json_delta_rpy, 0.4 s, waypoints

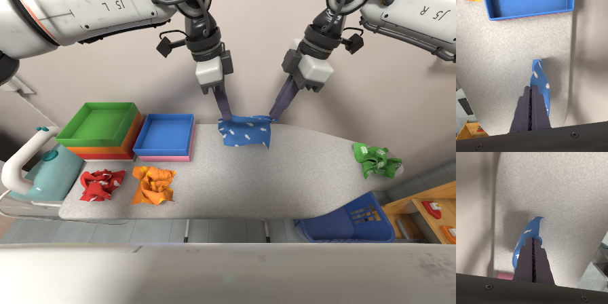R 491 -138 1041, 0 22 -97, -100 -4 -1, 2. L 487 4 1040, 1 -23 -97, 100 4 0, 2. Base. Head 0 55. Camera 142 0 1341, 57 0 -82, 0 -100 0

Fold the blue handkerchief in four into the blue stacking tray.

{"right": {"position": {"x": -10.5, "y": -0.6, "z": 54.9}, "rotation": {"roll": 0.0, "pitch": 0.5, "yaw": -1.7}, "grip": 0.03}, "left": {"position": {"x": -4.8, "y": 1.8, "z": 55.4}, "rotation": {"roll": -0.1, "pitch": 0.5, "yaw": -1.8}, "grip": 0.00}, "base": {"forward": 0.2, "left": -0.1, "turn_left": 0.0}, "head": {"pan": -0.1, "tilt": -0.1}}
